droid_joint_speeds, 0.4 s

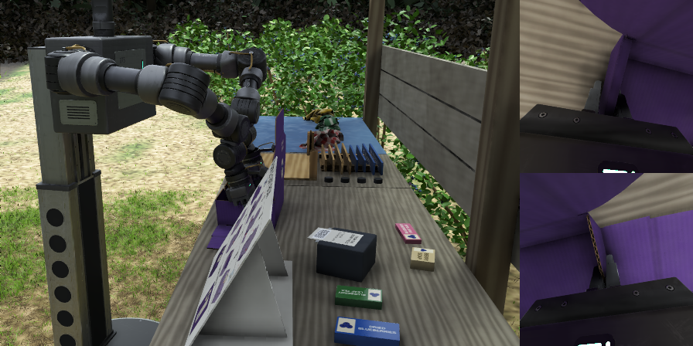R joints 89 20 -120 100 -54 -24 -18, 547 -159 19, 33 2 -94, 8 -100 0, 2. L joints 90 6 -122 97 -60 -23 5, 526 84 21, 32 2 -95, 8 -100 0, 20. Torso joints 788. Base. Camera 862 -1569 562, -20 94 -27, 98 21 1

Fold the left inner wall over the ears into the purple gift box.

[0.00, 0.00, 0.00, 0.00, 0.00, 0.00, 0.00, 1.00, 0.00, 0.01, 0.00, 0.00, 0.01, 0.00, -0.01, 0.87, -0.001, 0.000, 0.000, 0.000]
